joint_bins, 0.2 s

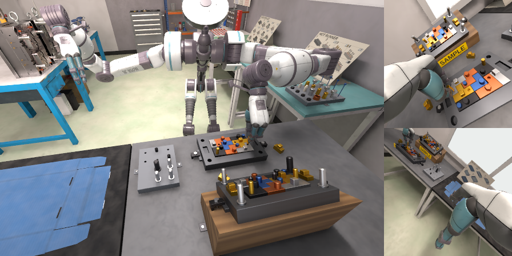R joints 35 72 53 110 97 -107 -10, 480 -596 250, 1 0 -100, 90 44 1, 119, tips 21 -14 152, 30 130 154, 6 130 155. L joints 134 52 -89 118 62 -83 75, 748 169 88, 0 -1 -100, -99 -13 0, 0, tips 21 -43 153, 25 -70 155, 8 -54 81. Torso joints 278. Base. Camera 1270 -65 573, -77 -1 -64, 0 100 -1

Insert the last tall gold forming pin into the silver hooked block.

128 128 128 128 128 128 128 255 128 128 128 128 128 128 128 128 128 128 127 128 127 129 127 127 0 128 128 128 128 128 128 128 128 128 128 128 128 128
